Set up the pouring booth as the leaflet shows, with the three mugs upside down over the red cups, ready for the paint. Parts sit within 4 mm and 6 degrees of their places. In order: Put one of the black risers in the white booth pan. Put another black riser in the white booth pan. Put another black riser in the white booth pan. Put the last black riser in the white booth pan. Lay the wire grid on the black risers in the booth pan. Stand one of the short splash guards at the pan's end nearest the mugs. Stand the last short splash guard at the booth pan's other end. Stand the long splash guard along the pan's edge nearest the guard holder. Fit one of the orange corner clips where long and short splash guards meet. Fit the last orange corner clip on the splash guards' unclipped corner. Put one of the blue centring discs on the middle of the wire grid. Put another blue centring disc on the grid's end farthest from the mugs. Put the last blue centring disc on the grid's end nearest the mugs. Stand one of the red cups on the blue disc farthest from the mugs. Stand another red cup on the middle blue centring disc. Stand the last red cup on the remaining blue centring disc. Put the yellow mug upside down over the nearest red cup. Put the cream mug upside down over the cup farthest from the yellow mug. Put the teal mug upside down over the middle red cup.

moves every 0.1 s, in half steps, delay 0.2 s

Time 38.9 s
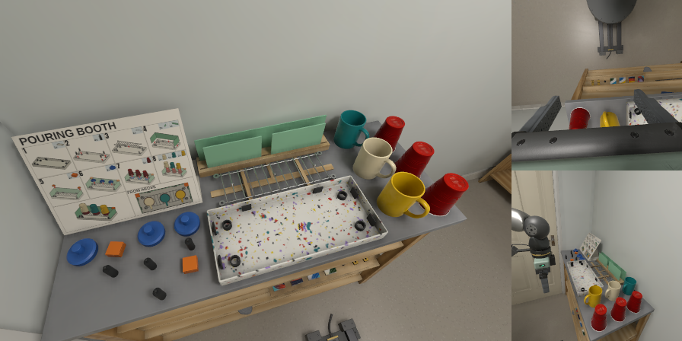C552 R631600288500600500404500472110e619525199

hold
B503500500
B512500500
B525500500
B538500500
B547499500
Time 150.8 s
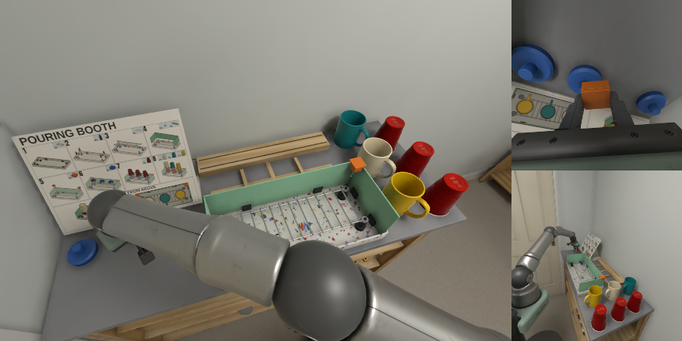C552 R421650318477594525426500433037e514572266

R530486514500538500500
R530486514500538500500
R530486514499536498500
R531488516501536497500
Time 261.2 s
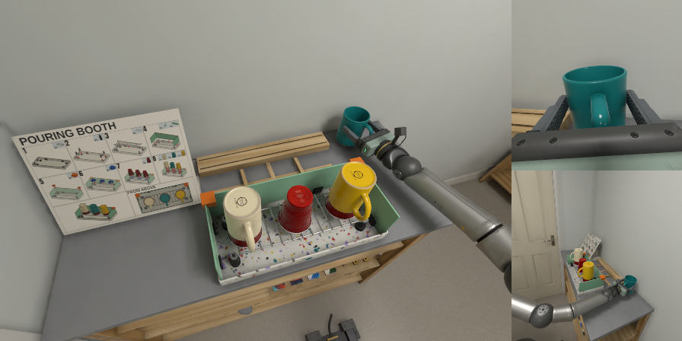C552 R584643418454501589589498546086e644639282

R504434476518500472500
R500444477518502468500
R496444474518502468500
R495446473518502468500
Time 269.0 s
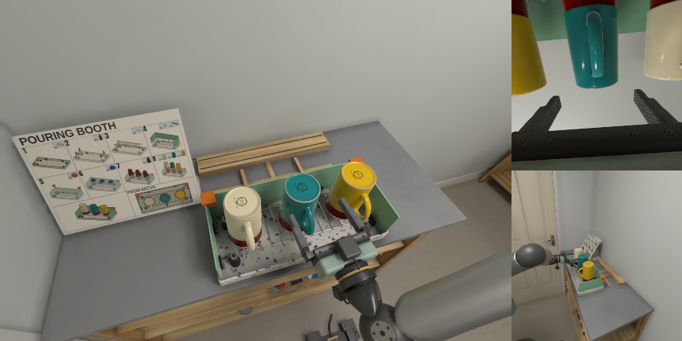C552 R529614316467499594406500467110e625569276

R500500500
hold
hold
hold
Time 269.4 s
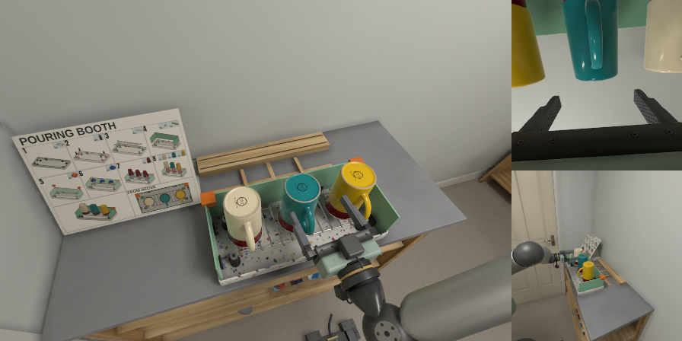C552 R529613316467499594406500467110e625568275

hold
hold
hold
hold
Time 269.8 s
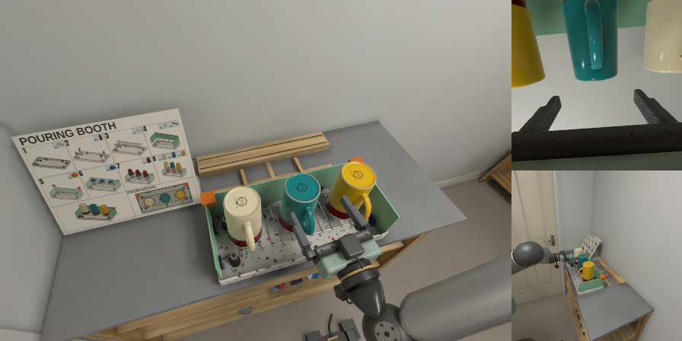C552 R529613316467499594406500467110e625568275

hold
hold
hold
hold
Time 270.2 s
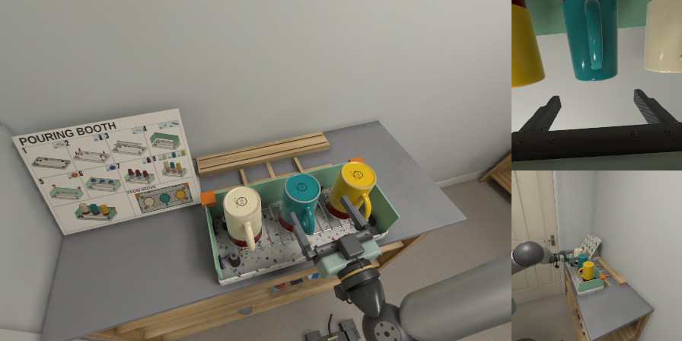C552 R529613316467499594406500467110e625568275

done
